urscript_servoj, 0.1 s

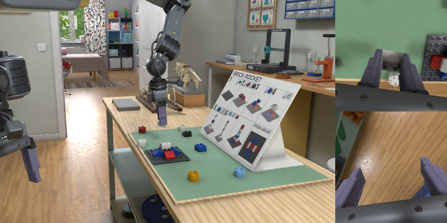R joints 20 -2 8 75 44 -92 116, 532 -311 933, 7 10 -99, 22 -97 -8, 94. L joints 44 67 -94 114 -51 -40 1, 275 344 898, 6 10 -99, 81 -58 -1, 30. Torso joints 612. Base. Camera 1183 -525 1235, -69 68 -23, 70 71 0
servoj([0.3501, -0.0394, 0.1429, 1.3131, 0.7716, -1.6058, 2.0255]) # right
rq_move(0) # right
servoj([0.7766, 1.1639, -1.6446, 1.9919, -0.8987, -0.6934, 0.0162]) # left
rq_move(173) # left
set_torso([0.612])
set_base([0.000, 0.000, 0.0000])

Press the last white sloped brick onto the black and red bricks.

servoj([0.3507, -0.0393, 0.1438, 1.3126, 0.7712, -1.6061, 2.0252]) # right
servoj([0.8230, 1.0963, -1.6622, 1.9758, -0.8878, -0.7357, -0.3258]) # left
rq_move(254) # left
